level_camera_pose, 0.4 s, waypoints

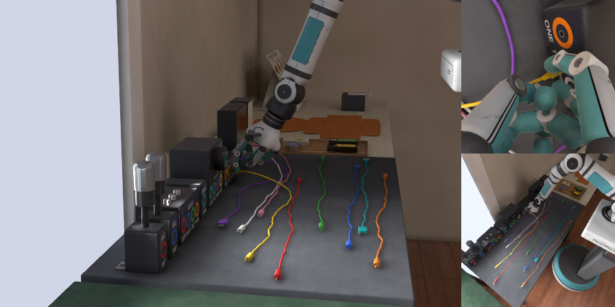R 41 475 1952, -47 88 8, -9 -14 99, 25, tips 0 15 123, 25 -8 147, 15 21 147, 16 -12 101, 22 8 78. Base. Camera 519, 0 21 98, 100 0 0
R510619738453588508491486599025t500500500i500500500m500500500r500500500l500500500 B500500500

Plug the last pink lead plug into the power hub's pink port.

R517613741433573512495479598034t500513477r496494493l498498516
